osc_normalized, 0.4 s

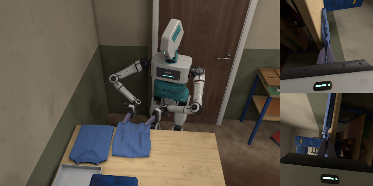R 533 -256 22, 100 -5 -5, -5 -2 -100, 8. L 490 -76 21, 93 -37 -5, 6 2 100, 6. Base. Camera 1670 354 1387, -72 -29 -63, -35 93 -3

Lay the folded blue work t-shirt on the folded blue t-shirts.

[0.028, 0.007, 0.211, -0.059, 0.231, 0.000, 0.90, 0.027, 0.006, 0.205, -0.064, 0.233, 0.000, 0.93, 0.000, 0.000, 0.000]
